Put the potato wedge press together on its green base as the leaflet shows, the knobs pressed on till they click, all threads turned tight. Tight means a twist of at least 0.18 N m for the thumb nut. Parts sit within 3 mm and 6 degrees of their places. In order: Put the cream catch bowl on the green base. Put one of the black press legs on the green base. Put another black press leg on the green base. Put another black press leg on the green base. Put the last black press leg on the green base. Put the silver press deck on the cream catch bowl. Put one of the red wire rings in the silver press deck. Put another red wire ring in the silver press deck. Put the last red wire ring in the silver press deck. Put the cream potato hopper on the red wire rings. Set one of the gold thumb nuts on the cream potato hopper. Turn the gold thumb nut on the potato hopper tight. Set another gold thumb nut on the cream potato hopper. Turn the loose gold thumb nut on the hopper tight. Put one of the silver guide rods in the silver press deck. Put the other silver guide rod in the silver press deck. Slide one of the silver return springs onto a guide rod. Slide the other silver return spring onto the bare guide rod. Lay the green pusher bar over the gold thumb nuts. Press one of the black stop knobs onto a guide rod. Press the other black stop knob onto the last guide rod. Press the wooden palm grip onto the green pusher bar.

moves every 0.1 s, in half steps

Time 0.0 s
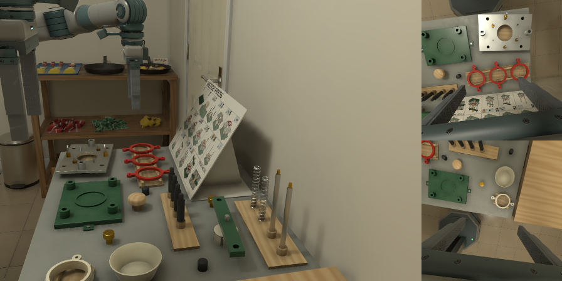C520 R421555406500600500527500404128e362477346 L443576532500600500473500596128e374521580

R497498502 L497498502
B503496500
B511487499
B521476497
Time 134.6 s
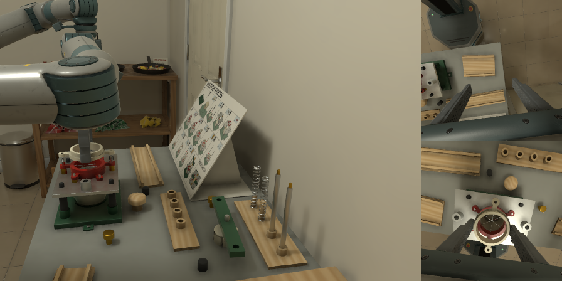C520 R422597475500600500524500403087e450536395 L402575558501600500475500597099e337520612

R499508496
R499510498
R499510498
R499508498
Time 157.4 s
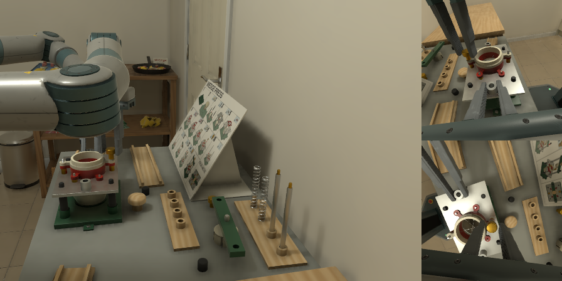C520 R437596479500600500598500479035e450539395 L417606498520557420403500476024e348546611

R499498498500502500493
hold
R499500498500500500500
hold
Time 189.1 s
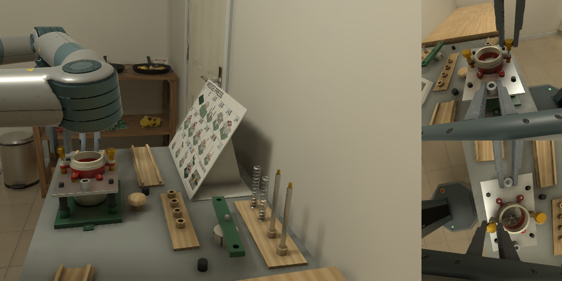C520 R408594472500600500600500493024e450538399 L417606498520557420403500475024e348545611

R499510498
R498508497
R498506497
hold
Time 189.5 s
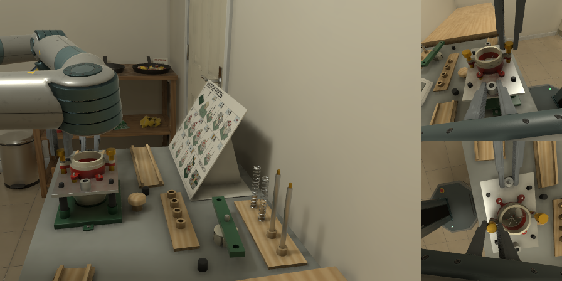C520 R408596471500600500600500493024e450539399 L417606498520557420403500475024e348545611

hold
hold
hold
R498496501501500502500 L490498492502504503500
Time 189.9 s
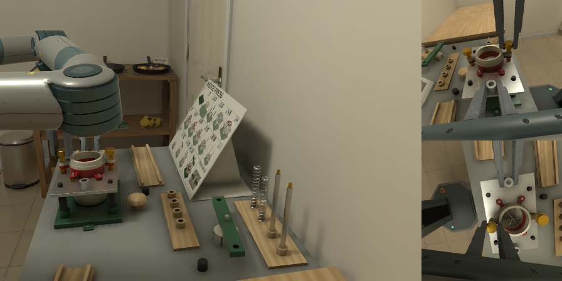C520 R408596472498600501600502493025e450540398 L417605499520559422403501476024e347545611

R493498505
L502508489496496498500
L499498496
L495500493
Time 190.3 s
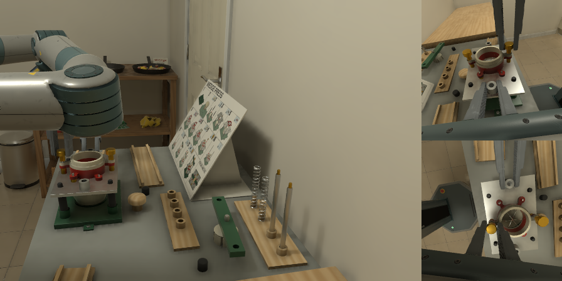C520 R408596472499600501600501493025e450540398 L418606496524555420404503474024e348545611

R499498498502500499500 L487502499503502505500
hold
hold
R502496499
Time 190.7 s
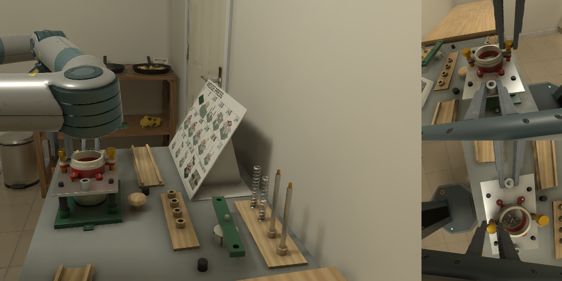C520 R408596472499600504600502493025e450540398 L417605498522558422404502474025e348544611

hold
hold
R499502498500500500500 L501506487498500501500
hold
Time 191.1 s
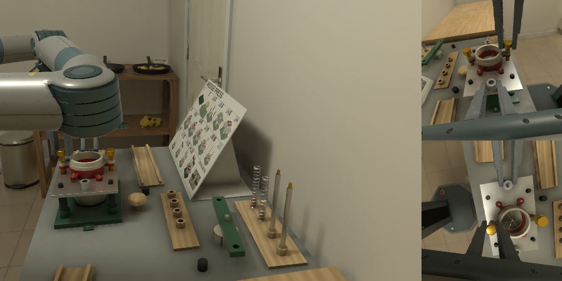C520 R408596472499600503600501493024e450540398 L417605500521559422403500475023e347544611

hold
R498498497
L499496496
hold
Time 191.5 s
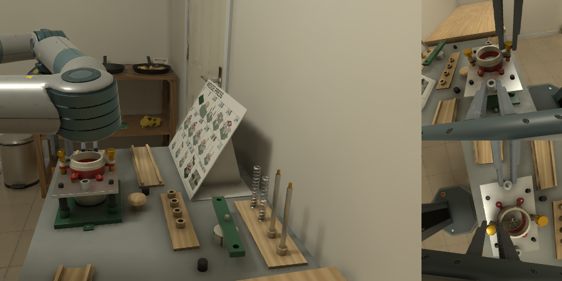C520 R408596472499600504600501492024e450541396 L417604500522558422403501474019e346544612

hold
hold
hold
R499498498500500500500
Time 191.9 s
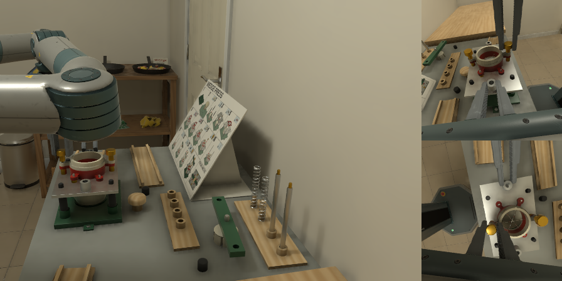C520 R408596472499600504600502492024e450541396 L417604500522558422403501474019e345544612

hold
hold
L499504491
L500504493
L498504494
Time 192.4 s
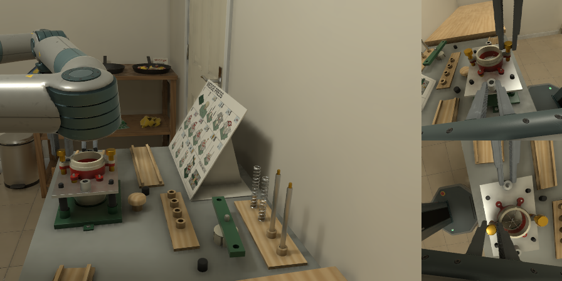C520 R408596472499600504600501492024e450541396 L417604500522558422403501474019e345544612

R497498499 L498504494
L499502496
L498502497
R497498502
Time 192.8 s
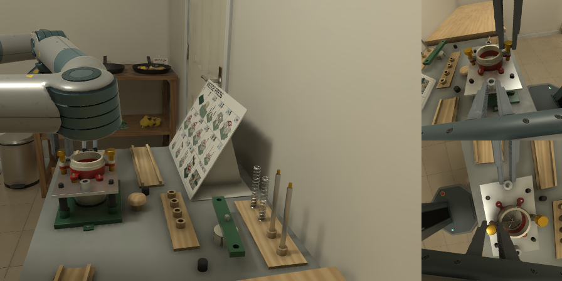C520 R408596472499600503600501492024e450541396 L416604501522558422404501474018e345544612

L498502497
R497498502
hold
R498498501 L499500496
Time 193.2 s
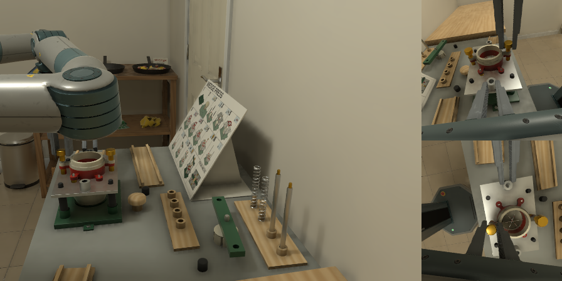C520 R408596473499600503600501492024e450541397 L416604501522558422404501474018e344544612

R498498501
hold
L498500494
hold
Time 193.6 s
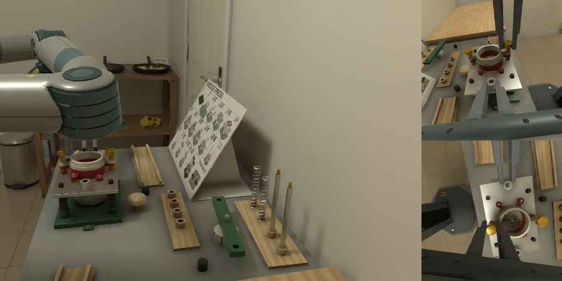C520 R408596473499600503600501492024e450541397 L416604501522558422404501474017e344544612

hold
R497498499
hold
hold
L498498497
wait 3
L498498497
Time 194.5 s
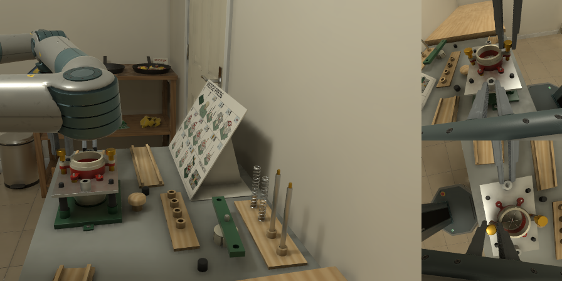C520 R408596473499600503600501492024e450541397 L416604501522558422403501474016e343544613

hold
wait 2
L499498496500500500504
L499500496
L500500493500500500509
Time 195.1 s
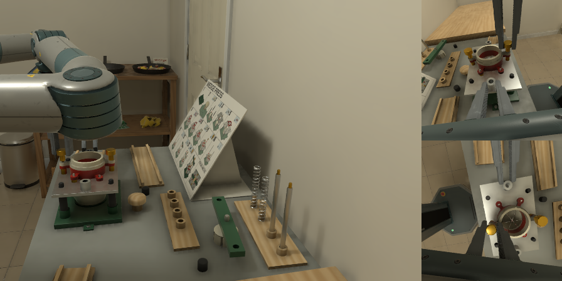C520 R408596473499600504600501492024e450541398 L416604501522558422403500474019e343544612

R497498499
L499498496500500500507
hold
R497498499
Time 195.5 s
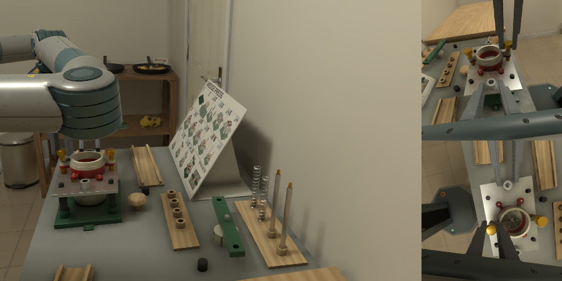C520 R408596473499600504600501492024e450541398 L416605501521558422403500474033e344544612

L500500493500502500500
L501504487
L502506482500502500500
L502506479500502500500
